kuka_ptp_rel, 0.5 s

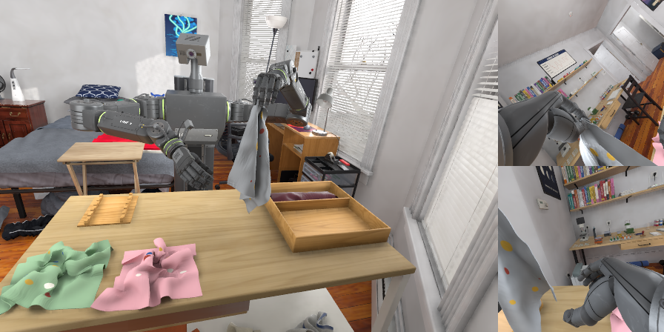R joints 94 37 -95 99 45 -32 116, 627 5 205, 18 80 -58, 98 -16 9, 50, tips 13 8 105, 18 71 105, 3 71 105, -11 71 103, -24 72 92. L joints 98 46 -63 92 78 -49 16, 629 130 412, 51 -34 -79, -65 45 -61, 0, tips 15 -43 101, 19 -51 107, 3 -41 103, -11 -39 102, -23 -41 92. Torso joints 632. Base. Camera 1273 -71 499, -89 26 -37, 25 96 8

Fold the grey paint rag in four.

R: PTP_REL {A1 -1.49, A2 -0.58, A3 1.68, A4 -0.13, A5 -1.91, A6 0.05, A7 1.82}
R: GRIP(50.4)
